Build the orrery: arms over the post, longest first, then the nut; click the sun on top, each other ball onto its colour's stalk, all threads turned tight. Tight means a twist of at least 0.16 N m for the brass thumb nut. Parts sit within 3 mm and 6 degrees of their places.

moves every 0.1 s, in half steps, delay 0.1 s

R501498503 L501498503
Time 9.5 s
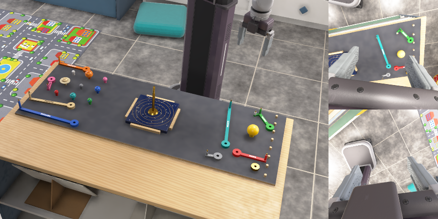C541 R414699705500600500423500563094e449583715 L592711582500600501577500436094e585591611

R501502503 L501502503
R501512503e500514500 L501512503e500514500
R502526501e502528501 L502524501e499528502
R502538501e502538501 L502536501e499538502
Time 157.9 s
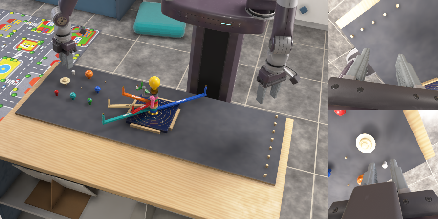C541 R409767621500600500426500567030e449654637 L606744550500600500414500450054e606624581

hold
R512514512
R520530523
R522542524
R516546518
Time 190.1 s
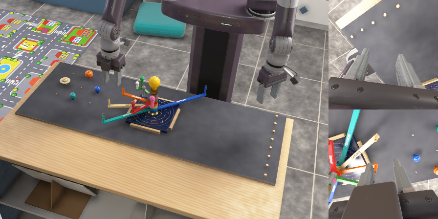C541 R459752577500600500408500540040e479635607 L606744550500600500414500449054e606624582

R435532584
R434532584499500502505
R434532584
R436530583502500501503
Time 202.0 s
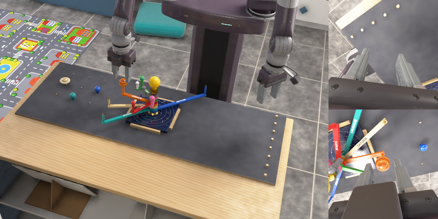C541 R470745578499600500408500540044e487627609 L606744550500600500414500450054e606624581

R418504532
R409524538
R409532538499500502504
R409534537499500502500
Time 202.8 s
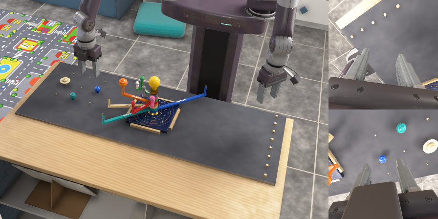C541 R434755592501600500409501540056e462642618 L606744550500600500414500449054e606624582

R409538537499500502500
R412536536
R416536533499500502504
R432530527
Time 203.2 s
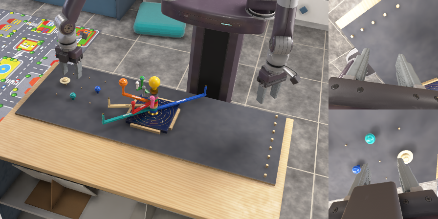C541 R414763599501600500408501540060e452655624 L606744550500600500414500450054e606624582

R450522521
R474510512
R491502505
hold
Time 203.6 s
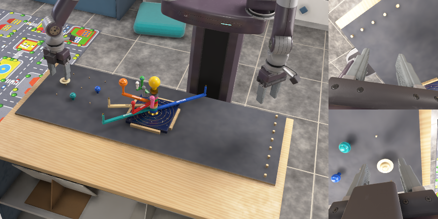C541 R405767603501600500409501540060e449661627 L606744550500600500414500449054e606624581

hold
hold
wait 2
R504498500
hold
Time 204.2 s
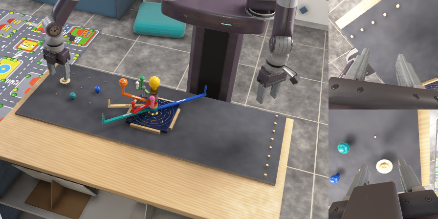C541 R405767603500600500409500540060e449661626 L606744550500600500414500450054e606624581

R503496499
hold
hold
R508514515
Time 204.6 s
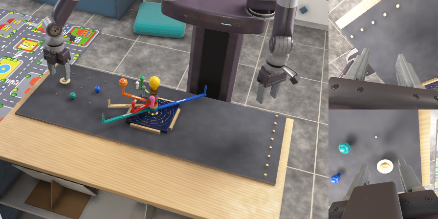C541 R405767602500600500409500540060e449661626 L606744550500600500414500450054e606624581

R514528527
R513538528
R510540520
R506538512
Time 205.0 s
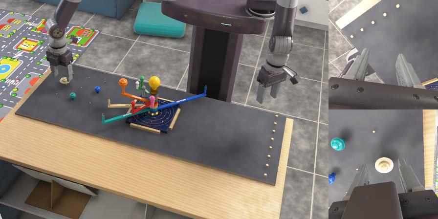C541 R407773607500600500409500540060e448664628 L606744550500600500414500450054e606624581

R505530504
R502514501
hold
hold
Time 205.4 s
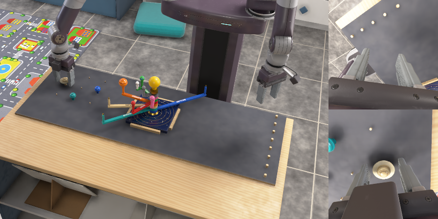C541 R408779608500600500409500540060e447668628 L606744550500600500414500450054e606624581

R502496501500500500460
R502498501500500500460
R500498500500500500460
R502498501500500500490
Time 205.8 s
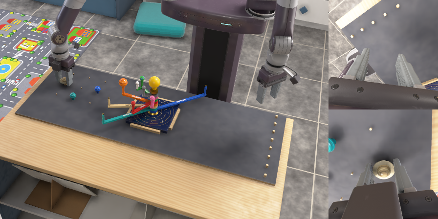C541 R408779608500600500409500540042e447668628 L606744550500600500414500450054e606624581

R502498501500500500490
R502498501500500500490
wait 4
R503474499
R507450494
R525434476
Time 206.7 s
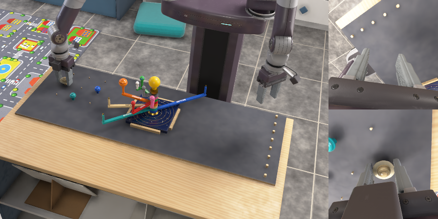C541 R408776607500600500409500540042e448663628 L606744550500600500414500449054e606624581

R544432454
R559442437
R569456429500500500500
R574468424
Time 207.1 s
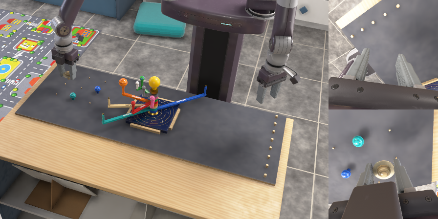C541 R418763597500600500409500540042e456651620 L606744550500600500414500449054e606624581

R575474423
R575478423
R575480423
R575482423
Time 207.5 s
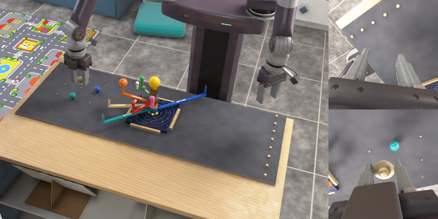C541 R433758580499600500409499540042e467647610 L606744550500600500414500450054e606624582

R575482423
R575480421
R572480424
R559484437
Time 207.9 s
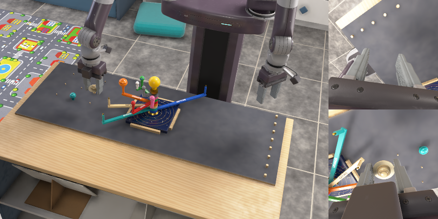C541 R449754563499600500409499540042e477646602 L606744550500600500414500450054e606624582

R544490454
R525494476
hold
hold
